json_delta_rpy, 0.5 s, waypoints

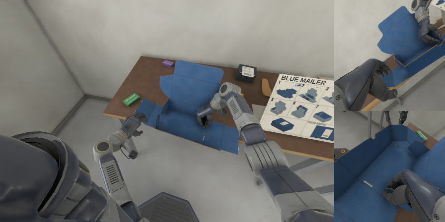R 550 -58 800, -17 -26 -95, -3 96 -26, 0, tips 20 38 123, 20 52 125, 4 48 123, -12 44 120, -27 49 109. L 420 248 842, 56 -14 -82, -81 12 -57, 50, tips 15 -15 124, 21 -79 125, 4 -81 125, -12 -80 122, -27 -80 110. Base. Camera 96 22 1438, 60 18 -78, 30 -96 0

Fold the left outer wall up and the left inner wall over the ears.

{"right": {"position": {"x": -3.9, "y": -5.3, "z": -18.2}, "rotation": {"roll": -2.3, "pitch": 3.7, "yaw": -0.8}, "thumb": {"thumb_x": -0.9, "thumb_y": 26.6, "thumb_z": -11.7}, "index": {"index_x": -0.6, "index_y": -13.6, "index_z": -5.7}, "middle": {"middle_x": 0.6, "middle_y": -4.4, "middle_z": -1.8}, "ring": {"ring_x": -0.1, "ring_y": -0.7, "ring_z": -0.2}, "little": {"little_x": -0.9, "little_y": 0.4, "little_z": 0.2}}, "left": {"position": {"x": 76.5, "y": -11.8, "z": 24.9}, "rotation": {"roll": -2.7, "pitch": 20.4, "yaw": -0.7}, "grip": 0.48, "thumb": {"thumb_x": 0.2, "thumb_y": -1.4, "thumb_z": -0.1}, "index": {"index_x": 0.0, "index_y": 1.6, "index_z": -0.2}, "middle": {"middle_x": 0.0, "middle_y": 3.6, "middle_z": 0.5}, "ring": {"ring_x": 0.0, "ring_y": 2.2, "ring_z": 0.0}, "little": {"little_x": -0.3, "little_y": 0.0, "little_z": -0.1}}}
